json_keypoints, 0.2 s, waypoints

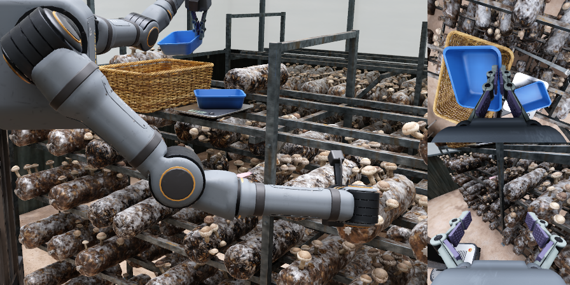R 586 -40 1117, -7 95 -29, 100 5 -9, 106. L 428 759 1409, 8 39 -92, 90 -42 -10, 2. Camera 227 -1112 1539, 13 96 -26, 99 -13 1
{"right": {"points": [594.3, -154.4, 1151.9, 523.2, -42.8, 1122.7, 648.5, -36.8, 1111.7]}, "left": {"points": [418.1, 711.8, 1518.8, 437.6, 754.0, 1407.6, 418.0, 763.1, 1409.8]}}

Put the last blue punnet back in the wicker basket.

{"right": {"points": [593.9, -154.9, 1151.5, 522.6, -43.4, 1122.4, 648.0, -37.3, 1111.4]}, "left": {"points": [390.9, 746.4, 1497.1, 387.2, 778.5, 1381.1, 367.5, 780.8, 1384.1]}}
